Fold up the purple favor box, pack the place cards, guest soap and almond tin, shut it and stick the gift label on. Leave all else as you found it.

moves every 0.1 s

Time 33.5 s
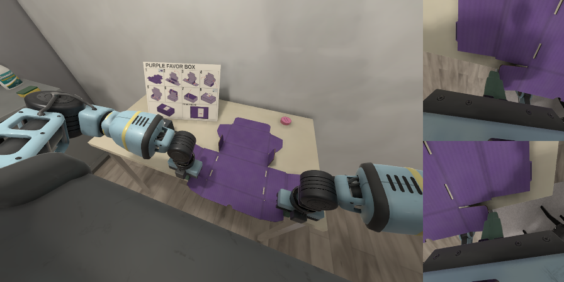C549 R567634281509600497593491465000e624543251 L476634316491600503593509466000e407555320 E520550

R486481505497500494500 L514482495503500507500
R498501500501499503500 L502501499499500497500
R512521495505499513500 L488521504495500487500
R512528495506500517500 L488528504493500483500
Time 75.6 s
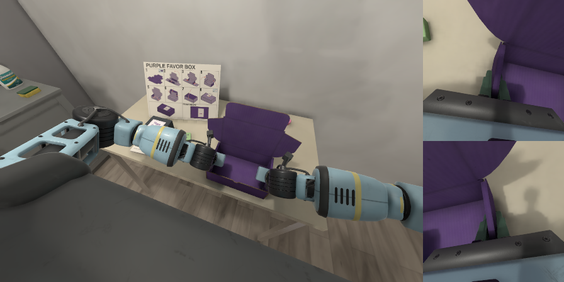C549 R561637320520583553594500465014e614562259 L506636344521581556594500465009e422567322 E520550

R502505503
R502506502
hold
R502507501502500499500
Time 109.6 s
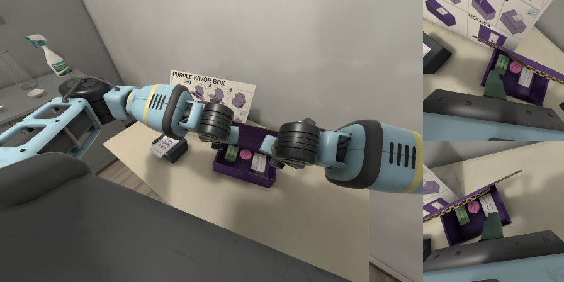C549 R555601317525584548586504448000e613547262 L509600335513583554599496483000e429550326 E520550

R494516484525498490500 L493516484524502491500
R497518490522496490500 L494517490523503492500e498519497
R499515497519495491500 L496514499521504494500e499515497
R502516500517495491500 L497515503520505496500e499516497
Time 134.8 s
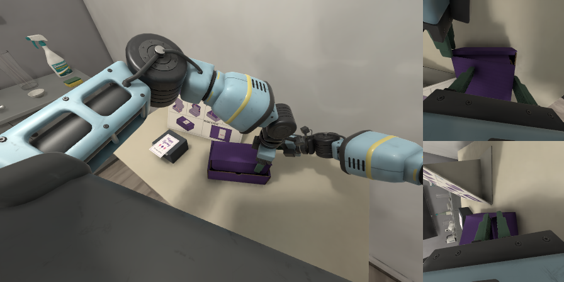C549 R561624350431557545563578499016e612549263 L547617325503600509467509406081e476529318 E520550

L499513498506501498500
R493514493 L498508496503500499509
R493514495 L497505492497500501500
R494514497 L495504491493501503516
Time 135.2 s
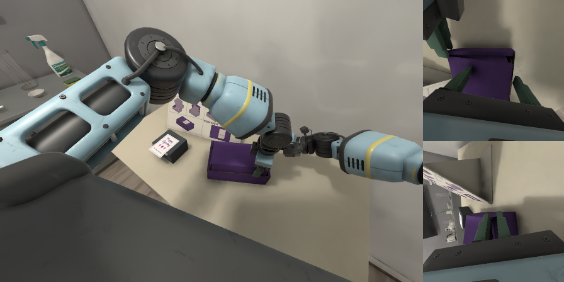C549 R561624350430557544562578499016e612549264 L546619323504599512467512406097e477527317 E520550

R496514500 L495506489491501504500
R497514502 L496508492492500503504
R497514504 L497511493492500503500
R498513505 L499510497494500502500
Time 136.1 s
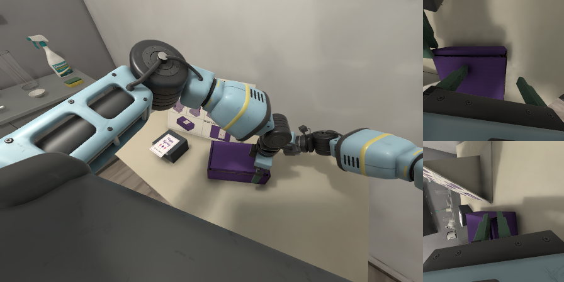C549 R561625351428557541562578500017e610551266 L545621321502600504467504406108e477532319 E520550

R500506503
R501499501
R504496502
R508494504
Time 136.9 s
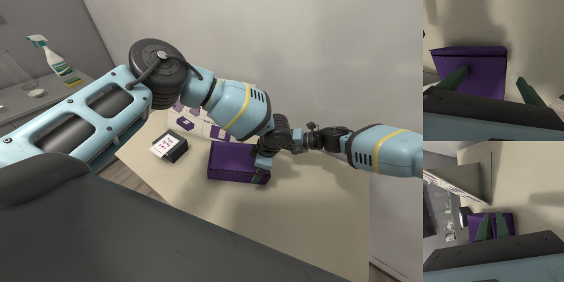C549 R567620351430558542564577499013e612546264 L545621320502600504467504406108e476531318 E520550

hold
R501501501 L501501501500500500500
R501501501
hold
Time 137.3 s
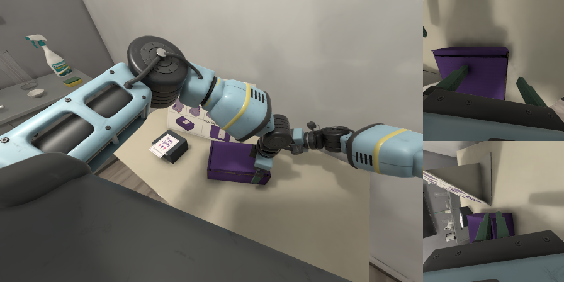C549 R567620351430558542564577499013e612546263 L545621320502600506467506406108e476530317 E520550

hold
hold
L499492500
L498484500499498501460
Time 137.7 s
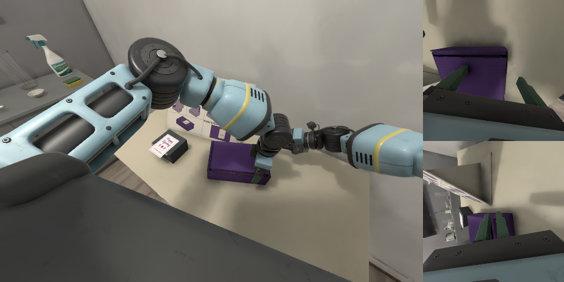C549 R567620351430558542564577499013e612546263 L545620320502600504467505406108e476530317 E520550

L489485500497487501460
L480492498495477501460e485489505
L478498499496483501460
L482502499498494501460
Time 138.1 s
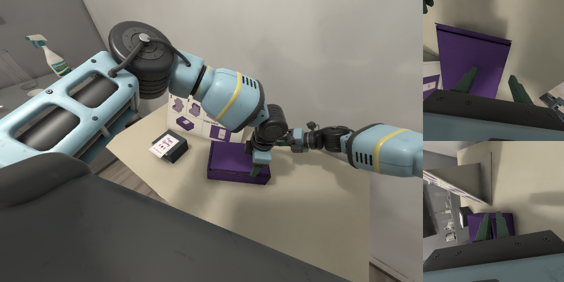C549 R567620351430558542564577499013e612546263 L539615319500600500488500401070e470525319 E520550

L490506499499499500460
L497508500500500500464
L500511500
L500512500
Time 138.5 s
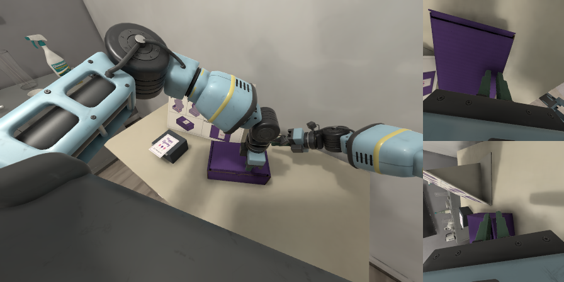C549 R567620351430558542564577499013e612546263 L535618319500600499490499400012e468527320 E520550

L500512499
L500512499
L500508500
hold
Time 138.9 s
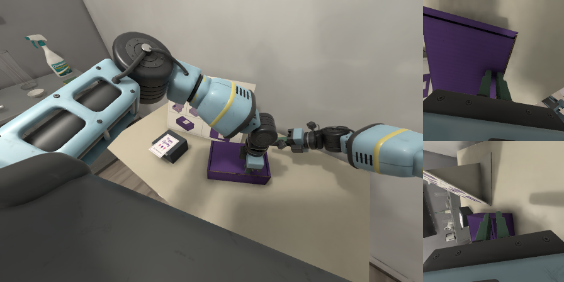C549 R567620351430558542564577499013e612546263 L535622319500600499490499401012e469530320 E520550

hold
hold
R506491499 L500490501
R510483498501498499503 L497479501500499500505e494486500
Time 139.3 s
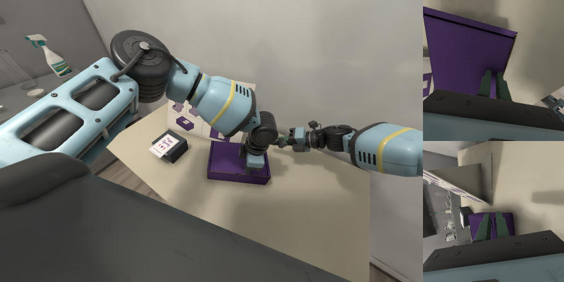C549 R569617351430558542564577499013e613545262 L535619319500600499490499400012e469529320 E520550

R507484495505489495500 L481469504499490500500e479474502
R500493491510480490500 L463467507498481500506e461471505
R496496491513476488500 L451476511494479499500e445481508
R495497490512475487500e497499502 L446490512488479498504e438496509
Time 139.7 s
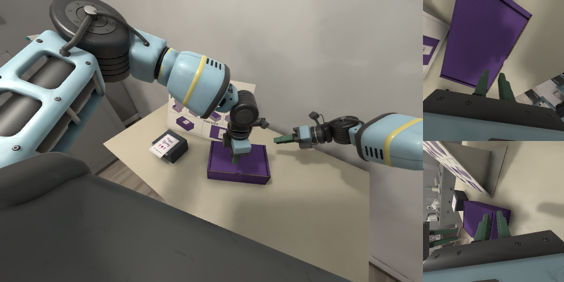C549 R569614347429563530570564531016e613542263 L519608323502600493516493402026e453519323 E520550

R496497490512475487500 L445497514486479497500e435504506
R497498490512475488500 L446500514487480497504
R496496490512475488500 L446499513487480496500
R496494490513475488503 L445499513487480495505
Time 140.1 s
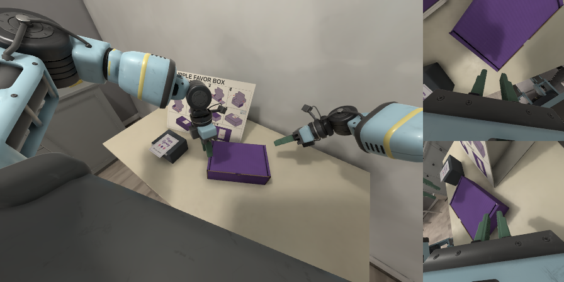C549 R567612343433572516561542567016e611539264 L494607328514596475544472415035e423522323 E520550

R496497489513475487500 L445500512488481494500
R497496490512475487500 L445500513489481493504
R497496490512475488500 L446499513490481492500
R496496490512475488500e499491499 L446500513490480492504
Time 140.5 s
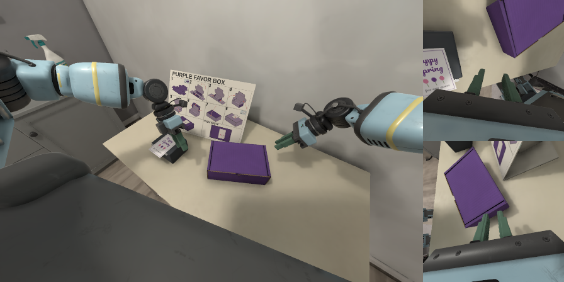C549 R565610338443582507536516592019e610534265 L470607333534588467562452438043e395531314 E520550

R496497490512475487500 L447500513491480491500
R497497491511477488500 L447499513492481490505
R498499494507486493500 L446500513493481490500
R499499499 L446500513494481489504
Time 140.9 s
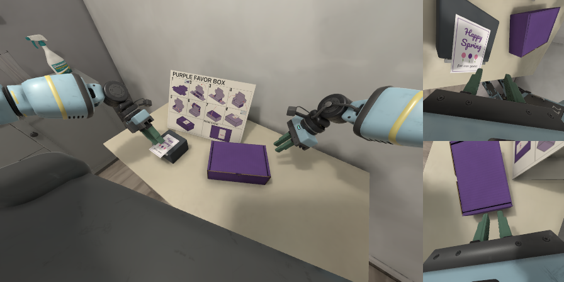C549 R564610335454588505511500599019e610530264 L447607339557577470568436464052e376539298 E520550

L447500513494481488500
L450500512494482489500
R500500500 L469500507496488494500
L490500502
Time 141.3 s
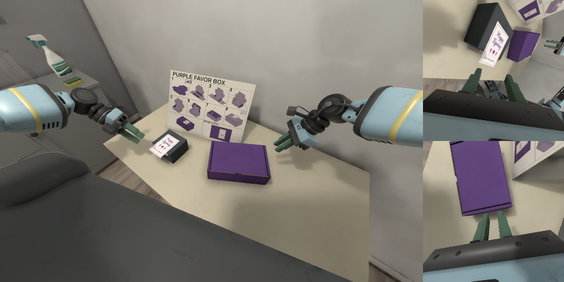C549 R564609335453588505511500599019e610530264 L430607343572567480565426483052e368543286 E520550

hold
hold
hold
hold
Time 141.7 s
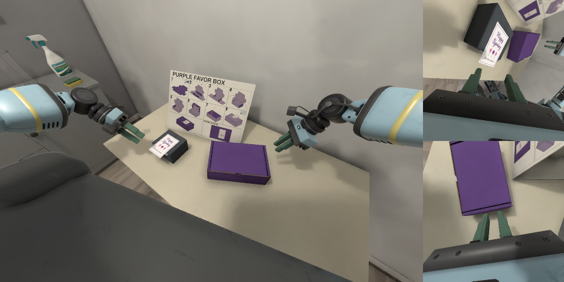C549 R564610335453588505511500599019e610530264 L430607343571567479565426483052e367543286 E520550

L504515499
L508529497
L511532496
L514528496
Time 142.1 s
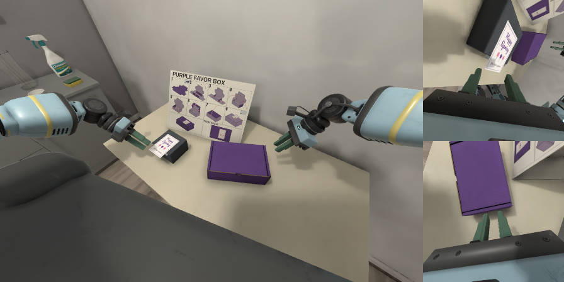C549 R564610335453588505511500599019e610530264 L434618342571567479565426483052e369545289 E520550

L517522495
L517515494500500500494
L511507497
L502501500500500500478
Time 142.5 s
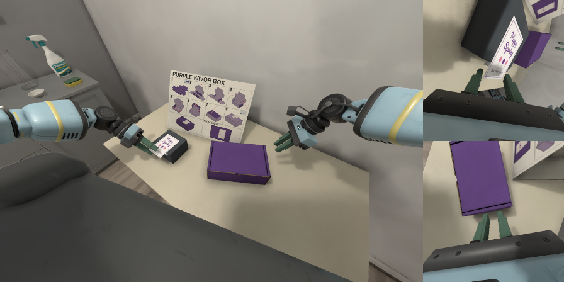C549 R564610335453588505511500599019e610530264 L439623340571567479565426483039e372546293 E520550

L497498501
L496497501500500499477
L495496501
L494495502500500500486
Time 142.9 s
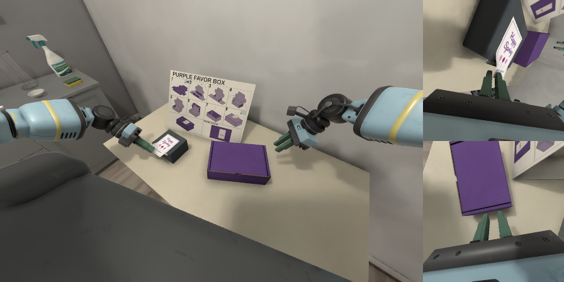C549 R564610335453588505511500599019e610530264 L438622341572567479564425483008e371546292 E520550

L495497502
L494501502
L496503501
L497502501
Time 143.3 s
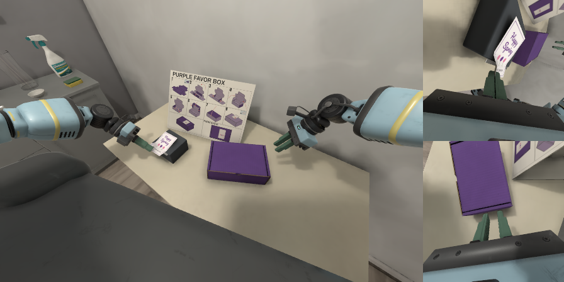C549 R564610335453588505511500599019e610530264 L436621341572566479564425483000e371546292 E520550

L499496500
L501486500
L507466499
L513449498500499501500
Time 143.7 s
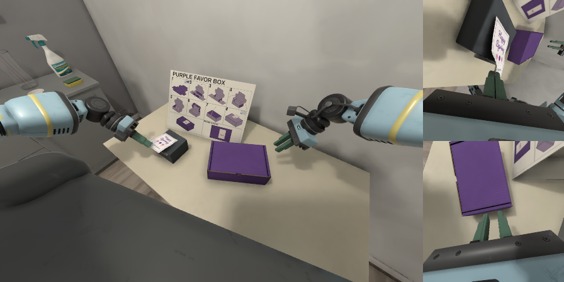C549 R564610335453588505511500599019e610530264 L438610341572567479565426483000e369544289 E520550

L525448497495495501500
L536457497489491501500
L548470498484487501500
L557479499481483502500
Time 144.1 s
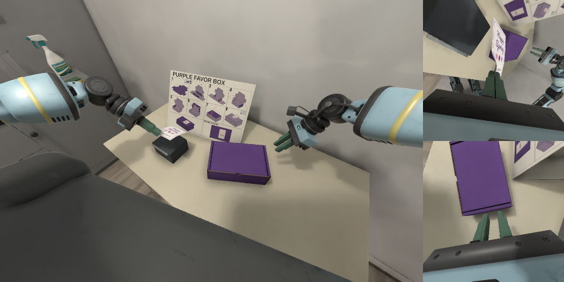C549 R564610335453588505511500599019e610530264 L453595340573565479567426502000e370542290 E520550

L561483499479481502500
L561485499478480501500e522490527
L561488499478480498500e525490527
L562491501479480496500
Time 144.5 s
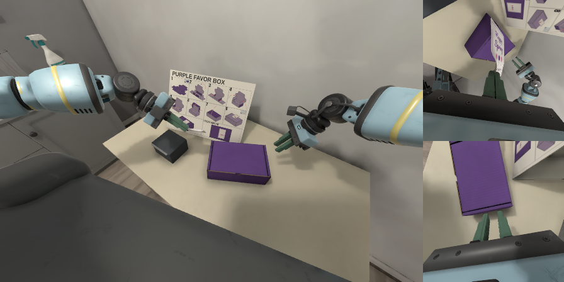C549 R564609335453588505511500599019e610530264 L483587340579558481559436549000e380538302 E520550

L563494502479480494500e528506525
L563497502479480493500e529518524
L563499503479480492500e530522522
L562502503479480491500e533523521
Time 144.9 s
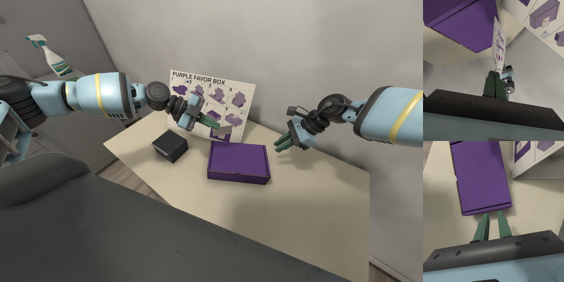C549 R564610335453588505511500599019e610530264 L507586341588547488538450578000e393543313 E520550

L561507504481480490500e535526519
L556513504483482489500
L533509503490489492500
L510504502497495497500
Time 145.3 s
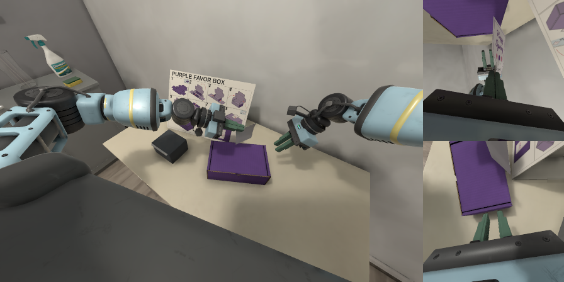C549 R564609335453588505511500599019e610529264 L530589342594533500511467594000e406552319 E520550

L499501501
hold
L500501500501501500500
L501504494508506504500
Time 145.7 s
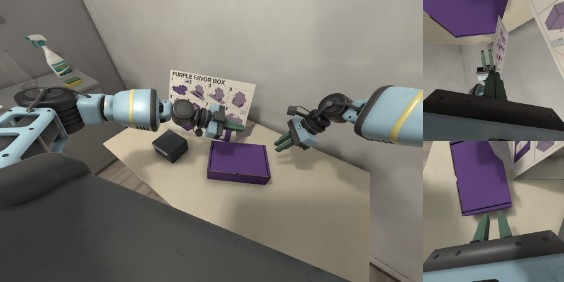C549 R564609335453588505511500599019e610529264 L529590341594533500512465593000e406553319 E520550

L501506488515511507500
L502506485518513508500
L502507484518514509500
L502506485518514509500
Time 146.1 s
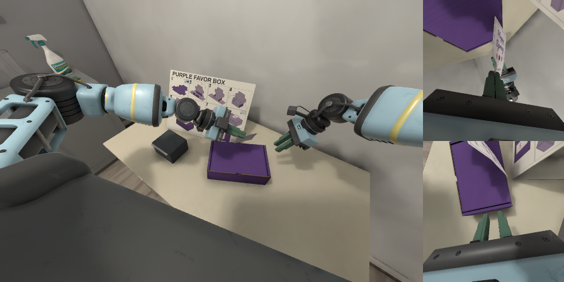C549 R564609335453588505511500599019e610529264 L530592335588546492535445576000e410546321 E520550

L501506485519514509500
L501507484519514509500
L502506485517513509500
L501504491510508506500
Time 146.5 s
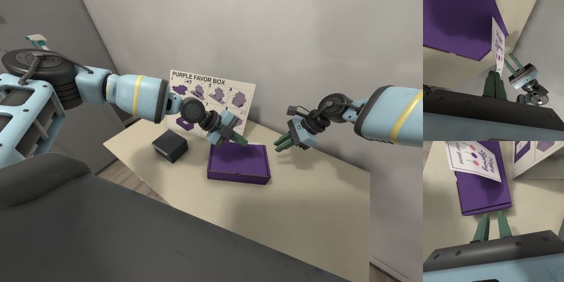C549 R564609335453588505511500599019e610529264 L531595329580559489556434551000e416536323 E520550

L500501498503503502500
hold
hold
L499510501
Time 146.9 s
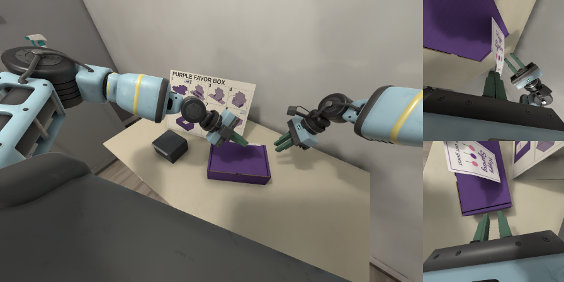C549 R564609335453588505511500599019e610529264 L531595329579560489557434549000e417535323 E520550

L499520503
L499522501503500499500
L499518497506500499500
L500514495508500500500
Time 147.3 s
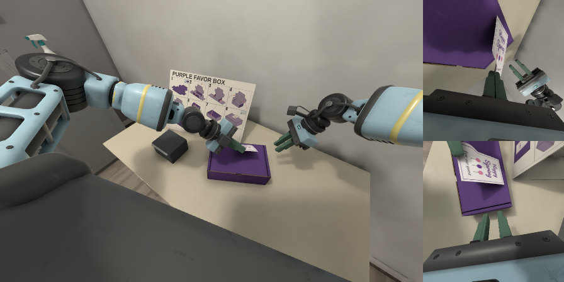C549 R564609335453588505511500599019e610529264 L530604328580560493556431546000e418538324 E520550

L502509492508500499500
L503507489507501498500
L498506494508501499500e543452495
L496506500510499499500e526474496
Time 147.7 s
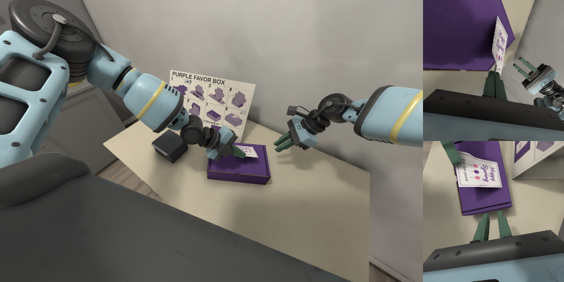C549 R564609335453588505511500599019e610529264 L531607326581559498555425537000e433520324 E520550

R489503502 L497509498509499499500e510498500
R468510505 L497516493506500500500e506510503
R452514508 L498519492505500500500e506514504
R449518507 L499522491504500500500e508518504
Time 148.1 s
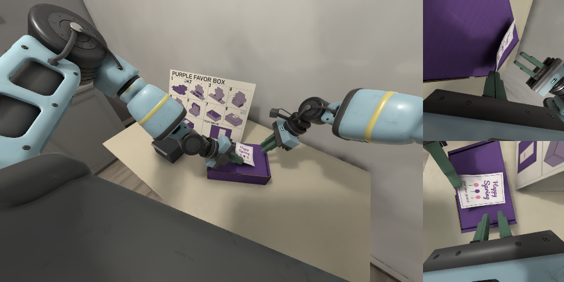C549 R552613336453588505511500599019e604531269 L529613323581558505555422529000e437521324 E520550

R458516506 L500517493504500500500e506514503
R475516503
R490518500
R497513501
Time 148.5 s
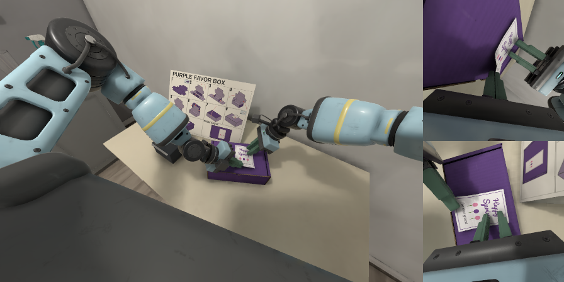C549 R540621338453588505511500599019e596535274 L530618322581558507555421527000e438526325 E520550

R500511500 L500500500
R500507499
L501499500500500499514
L502496501
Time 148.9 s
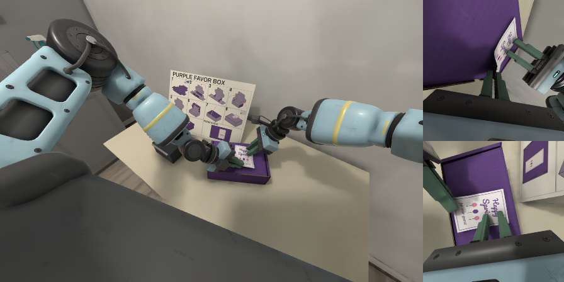C549 R539622339453588506511500599019e595537275 L530618322581558508554420527013e438526326 E520550

L502495500499500500512
L500496499
L498498494
L494498489e494498500
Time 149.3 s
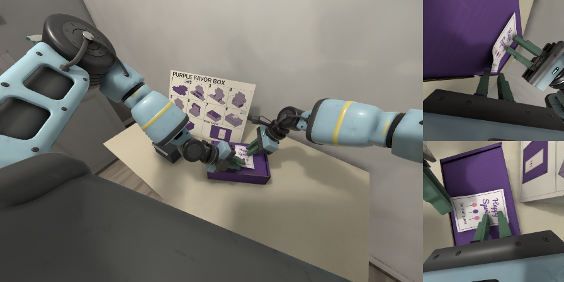C549 R539622339453588506511499599019e596537275 L529616320581558508554420527018e439524325 E520550

L491497484e490500500
L489497482e488500500
R500507499 L482488487498500500516e476494497
L469475498492500501500
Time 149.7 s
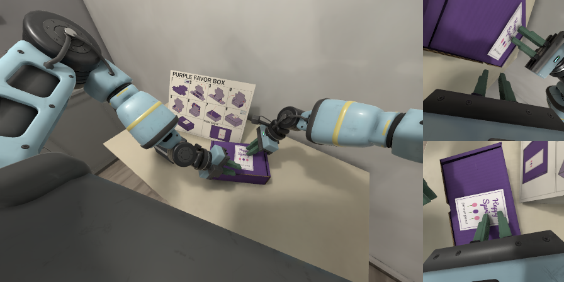C549 R539622339453588506511499599019e595537275 L524614313581558507554421528024e432523325 E520550

L459462507488500502526
L455458509486501502500
L464466507489501501500
L482484505494500501500
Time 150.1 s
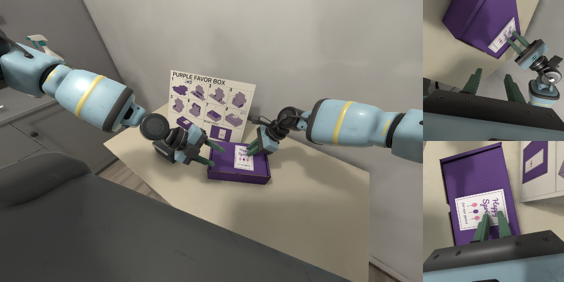C549 R540622339453588506511499599019e596537275 L506597316580559496555428542050e402518315 E520550

hold
hold
L500500501
hold
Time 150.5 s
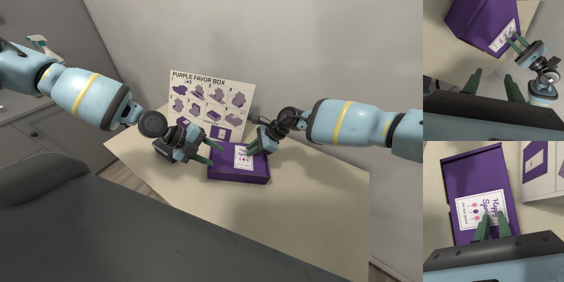C549 R540622339453588506511499599019e596537275 L506596316580560495556429543050e400518314 E520550

hold
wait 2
L501501502
hold
hold
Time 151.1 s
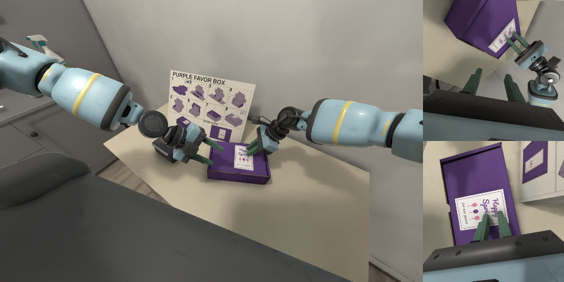C549 R540622339453588506511499599019e596537275 L506596316580560495556429543050e401518314 E520550

hold
R500500499
R497495500
R483493504 L500500501
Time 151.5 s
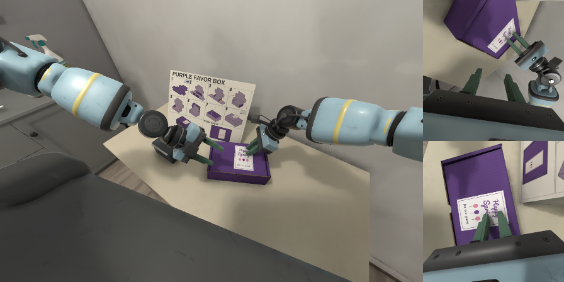C549 R539621338453588505511500599019e595536274 L506596316580560495556429543050e400518313 E520550

R471496506500501500500
R478506504
R492512502
R500509500
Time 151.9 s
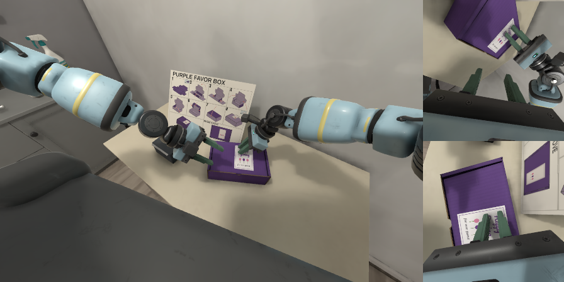C549 R531622341453588506512500599019e589537278 L506596316580560495556429543050e400518314 E520550

hold
R501499499
R501493497
R499493486
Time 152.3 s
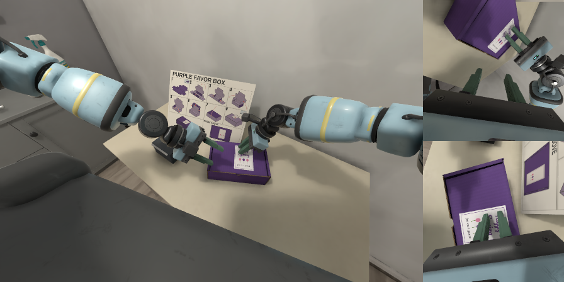C549 R531620339453588506512500599019e590536277 L506596316580560495556429543050e400518313 E520550

R497497474
R496500468
R496502470
R497508481
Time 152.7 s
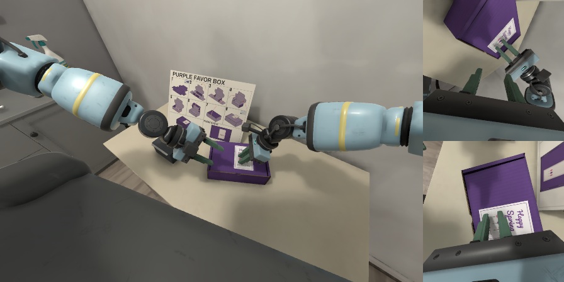C549 R529620327453588506512500599019e595528274 L506596316580560495556429543050e400518314 E520550

R499513494
R500510499
R500505500
R500499500
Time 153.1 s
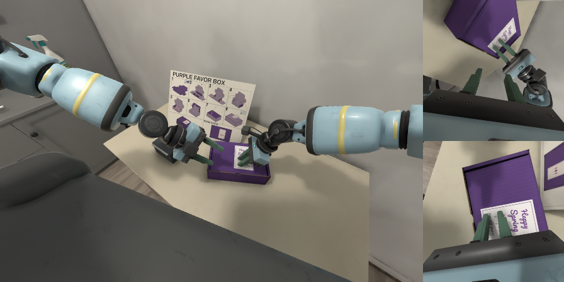C549 R529622326453588506512500599019e595529274 L506597316580560495556429543050e400518314 E520550

R503493500
R517492498
R530497496
R523507497
